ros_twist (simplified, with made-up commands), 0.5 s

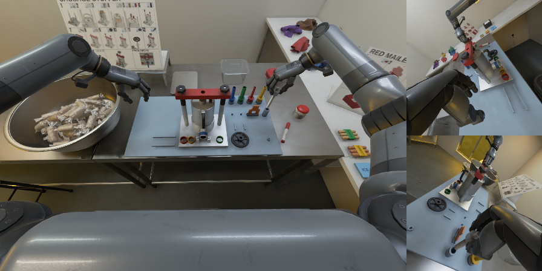R 640 -340 187, 0 0 -100, 10 99 0, 22, tips 17 26 123, 25 64 125, 6 64 124, -13 42 57. L 550 258 233, 0 0 -100, -31 95 0, 42, tips 17 -17 123, 26 -77 124, 6 -76 124, -13 -41 66. Base. Head 0 58. Camera 119 -1 651, 52 0 -85, -1 -100 0

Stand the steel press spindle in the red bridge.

right_twist: {linear: {x: -0.016, y: 0.166, z: 0.147}, angular: {x: -0.01, y: 0.01, z: 0.27}}
right_gripper: {position: 0.007}
right_thumb: {thumb_x: 0.000, thumb_y: 0.000, thumb_z: 0.000}
right_index: {index_x: 0.000, index_y: 0.000, index_z: 0.000}
right_middle: {middle_x: 0.000, middle_y: 0.000, middle_z: 0.000}
right_ring: {ring_x: 0.000, ring_y: 0.000, ring_z: 0.000}
left_twist: {linear: {x: -0.001, y: -0.001, z: 0.000}, angular: {x: 0.00, y: 0.00, z: 0.00}}
left_gripper: {position: 0.042}
left_thumb: {thumb_x: 0.000, thumb_y: 0.000, thumb_z: 0.000}
left_index: {index_x: 0.000, index_y: 0.000, index_z: 0.000}
left_middle: {middle_x: 0.000, middle_y: 0.000, middle_z: 0.000}
left_ring: {ring_x: 0.000, ring_y: 0.000, ring_z: 0.000}
cmd_vel: {linear: {x: 0.000, y: 0.000}, angular: {z: 0.000}}
head: {pan: 0.00, tilt: 0.00}
